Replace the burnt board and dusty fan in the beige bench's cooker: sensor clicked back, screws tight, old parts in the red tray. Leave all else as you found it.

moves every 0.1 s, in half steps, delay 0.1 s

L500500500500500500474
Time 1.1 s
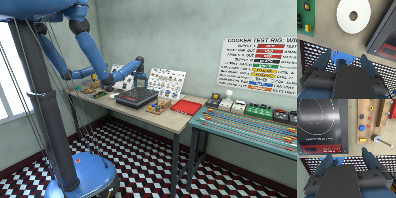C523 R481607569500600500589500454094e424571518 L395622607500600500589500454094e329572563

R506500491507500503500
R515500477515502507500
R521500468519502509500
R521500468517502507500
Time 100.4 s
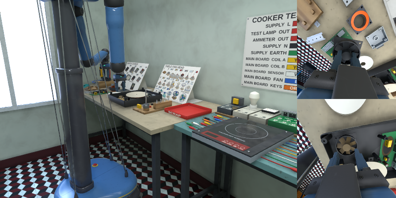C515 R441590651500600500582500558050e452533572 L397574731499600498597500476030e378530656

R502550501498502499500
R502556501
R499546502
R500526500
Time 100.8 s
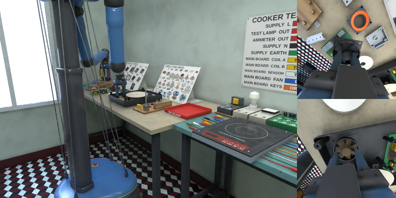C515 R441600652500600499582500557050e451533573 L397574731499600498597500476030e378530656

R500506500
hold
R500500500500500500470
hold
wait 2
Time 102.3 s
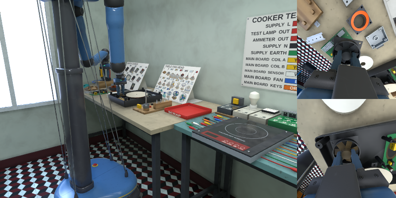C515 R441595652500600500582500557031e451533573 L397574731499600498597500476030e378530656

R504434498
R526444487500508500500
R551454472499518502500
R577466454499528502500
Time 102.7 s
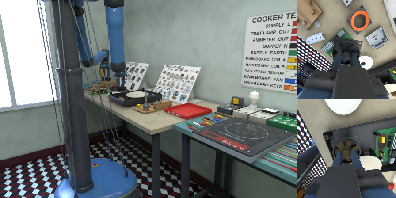C515 R444581650500600500584500555031e452533572 L397574731499600498597500476030e378530656

R595472442500534500500
R599476433500538500500
R597480429498544499500
R593484426500548497500
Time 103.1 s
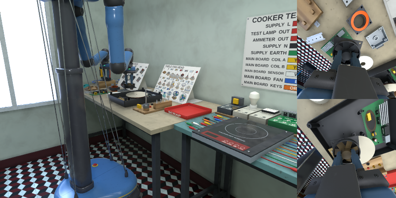C515 R463574639498600500594502533031e453533561 L397574731499600498597500476030e378530656

R593486426500550497500
R596490426497556498500
R596494426497558498500
R598500427497558498500
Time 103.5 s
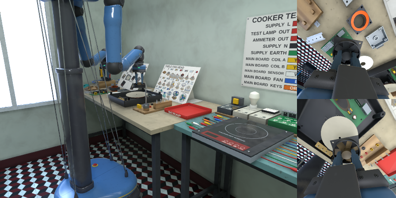C515 R484570623499600500600501494031e448533554 L397574731499600498597500476030e378530656

R599506428497558498500
R599510428497556498500
R599514428498552499500
R598518430498544499500
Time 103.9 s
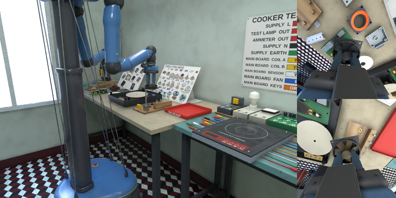C515 R505571607499600500588501453031e447533557 L397574731499600498597500476030e378530656

R598522430497538498500
R595524427497534498500
R591526427500528497500
R582528428500522497500
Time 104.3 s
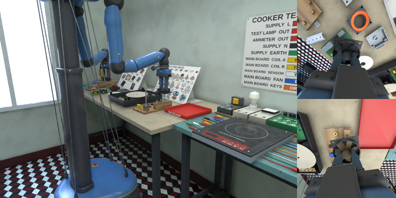C515 R527576591498600499570501428031e455533563 L397574731499600498597500476030e378530656

R573530434498518499500
R558532445498514499500
R543532457500508497500
R526530474500504497500
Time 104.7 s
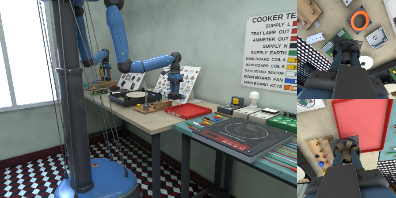C515 R542583577499600500558501419031e465532564 L397574731499600498597500476030e378530656

R514526488
R505514496
R501504498500500500500
hold
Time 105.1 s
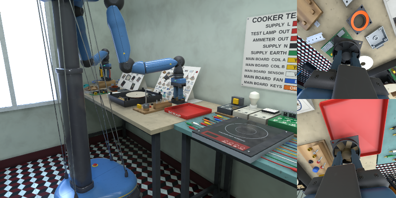C515 R546588574500600500557500418031e467532564 L397574731499600498597500476030e378530656

hold
hold
R499522502
R499546502502502501500
R499556502
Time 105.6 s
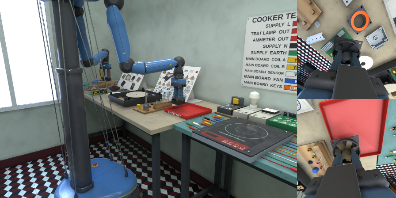C515 R546590574500600500557500418031e467532564 L397574731499600498597500476030e378530656

R502552501500500500500
R500540500
R500526500
R500512500
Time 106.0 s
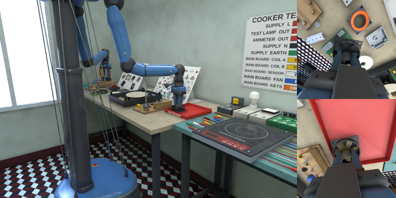C515 R546602574499600500557501417031e468532564 L397574731499600498597500476030e378530656

hold
hold
R500500500500500500519
hold
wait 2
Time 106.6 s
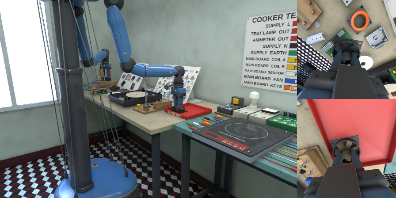C515 R546603574499600500557500418031e468532564 L397574731499600498597500476030e378530656

hold
hold
hold
hold
R500486500
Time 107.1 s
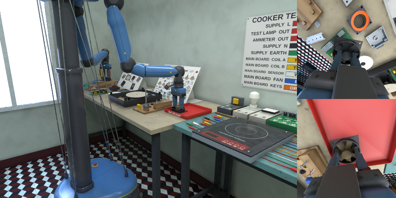C515 R546603574499600500557500418050e469532564 L397574731499600498597500476030e378530656

R500464500
R494448508500496500497
R488440521499488502500
R476442544498478503500
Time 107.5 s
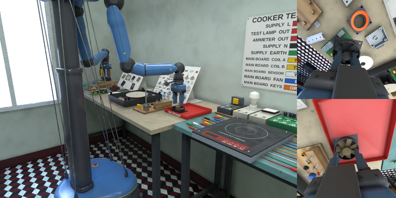C515 R546596575499600500558500418050e467532564 L397574731499600498597500476030e378530656

R463450570499464504500
R452458586499454504500
R444466593498450503500
R441472598498446503500
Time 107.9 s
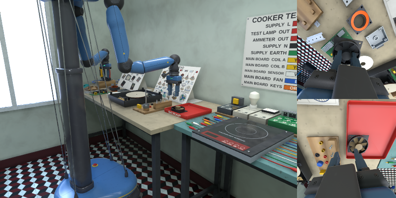C515 R538585589497600498576501435047e464533566 L397574731499600498597500476030e378530656

R440478602499444502500
R439484604502444501500
R440488607503446500500
R443492609503448500500
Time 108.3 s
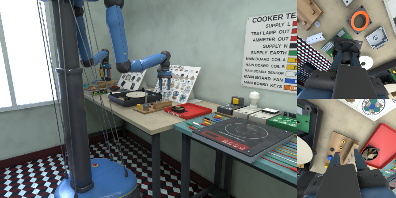C515 R525580611498600495596500472047e461533568 L397574731499600498597500476030e378530656

R443500609504448501500
R445506610504450501500
R446508611504454501500
R448512612504456501500
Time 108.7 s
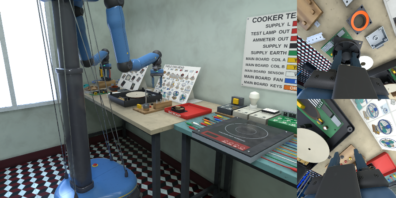C515 R512579634501600497599500510047e463532574 L397574731499600498597500476030e378530656

R448514612504458501500
R449518608503462502500
R450520599502466501500
R455524585502470501500
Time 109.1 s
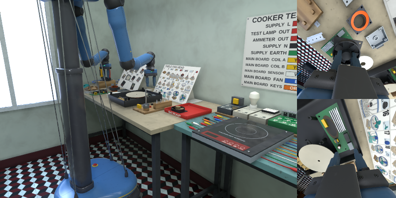C515 R501582658501600499591500541047e465529588 L397574731499600498597500476030e378530656

R463528567503478502500
R473530545503486502500
R486528524502492501500
R493520510
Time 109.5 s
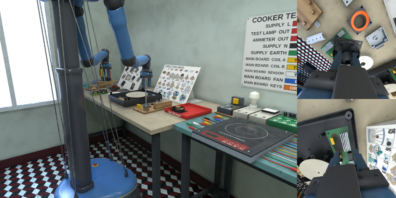C515 R492589673500600499583500556047e466525598 L397574731499600498597500476030e378530656

hold
R500502500
hold
hold
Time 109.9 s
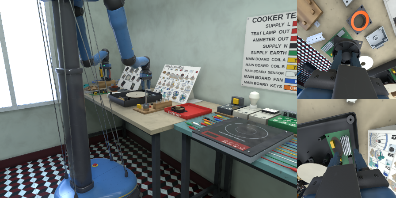C515 R491591675500600500582500557047e466524600 L397574731499600498597500476030e378530656

hold
R500526497
R500552497501498498500
R501556498
R500546500
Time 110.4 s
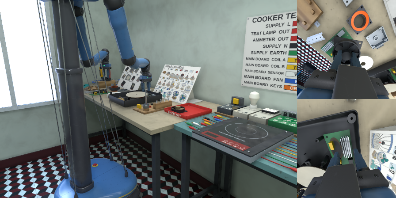C515 R491597674500600500582500558047e466524600 L397574731499600498597500476030e378530656

R500526500
R500508500
hold
R500498497500500500474
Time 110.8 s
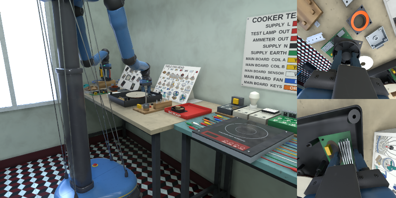C515 R491604674500600500582500558047e466523602 L397574731499600498597500476030e378530656

hold
R500500500
hold
hold
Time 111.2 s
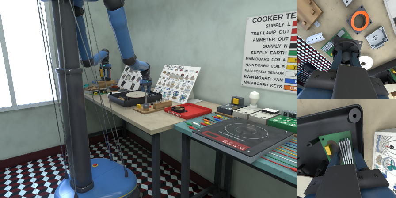C515 R491604674500600500582500558041e466523601 L397574731499600498597500476030e378530656

hold
hold
hold
R502484501
R503468502
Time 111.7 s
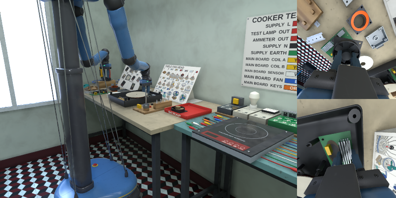C515 R491604674500600500582500558032e466523601 L397574731499600498597500476030e378530656

R508456506
R513448509
R510440507
R504440501
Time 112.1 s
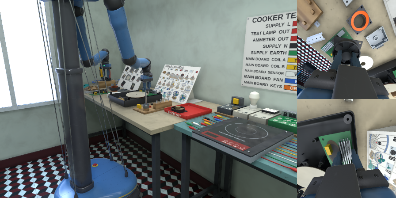C515 R494593676500600500582499558032e467524601 L397574731499600498597500476030e378530656

R509446487500506500500
R522450472499512502500
R542462444497522500500
R560472418497532500500
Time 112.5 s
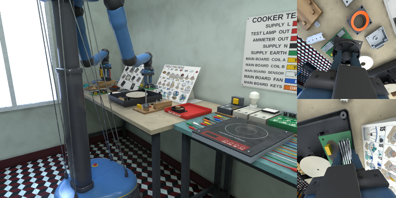C515 R497582672500600500585500552032e467525598 L397574731499600498597500476030e378530656

R568480403499536502500
R568486399497538500500
R568492396497540500500
R570494397498542499500
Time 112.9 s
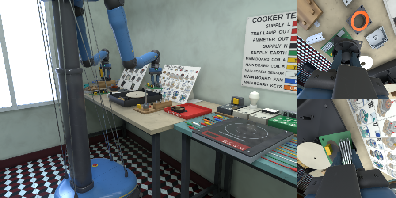C515 R512578650499600500597501526032e468529586 L397574731499600498597500476030e378530656

R568496399498542499500
R570500397498540499500
R572504397501540498500
R571506399501540498500
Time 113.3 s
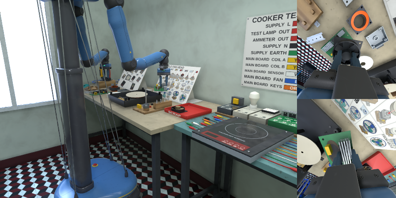C515 R528578628499600500600501495032e469531577 L397574731499600498597500476030e378530656

R571508399500540497500
R571510399500540497500
R571510403498538499500
R568512406498536499500
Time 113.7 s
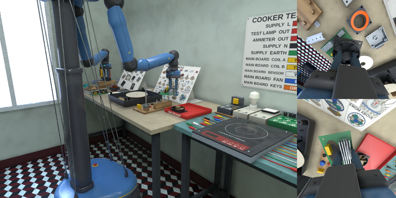C515 R544580606500600502594501465032e471531572 L397574731499600498597500476030e378530656

R567512408498536499500
R568510406498536499500
R571510406498534499500
R571510403497536500500
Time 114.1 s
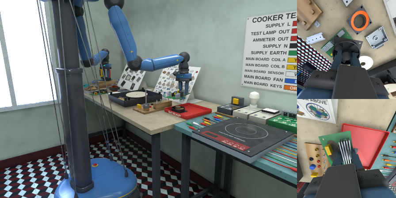C515 R559583586501600502581500441032e479529569 L397574731499600498597500476030e378530656

R569510405497534500500
R563512410497530500500
R550518425497526500500
R537520440497520500500
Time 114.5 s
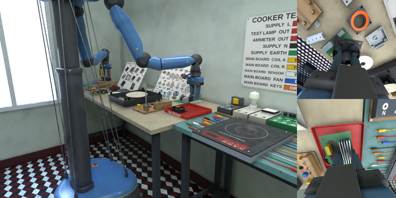C515 R573586566500600500564500423032e492524564 L397574731499600498597500476030e378530656

R522522462498512499500
R510520482500506500500
R503512495
hold
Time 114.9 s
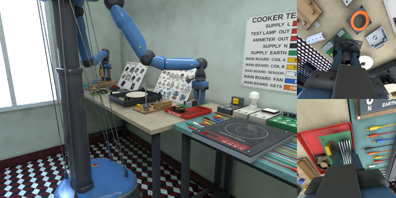C515 R577591559500600500557500418032e498521561 L397574731499600498597500476030e378530656

R500498500
hold
hold
R502520501
R503544502499498502500
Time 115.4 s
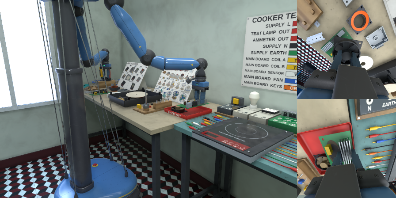C515 R578592559500600500557500418032e498521561 L397574731499600498597500476030e378530656

R502552501
R503550500
R501538498
R498524499
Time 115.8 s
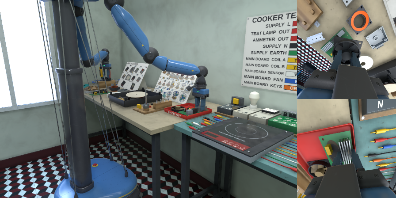C515 R578604559499600499558500419032e503518561 L397574731499600498597500476030e378530656

R497510500
hold
hold
hold
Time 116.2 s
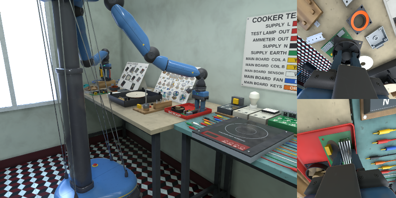C515 R578606559500600499558500419032e504517561 L397574731499600498597500476030e378530656

R500500500500500500510
R500500500500500500506
hold
R498498499
R498494499 L502500497
R501470498 L512500479500502500500
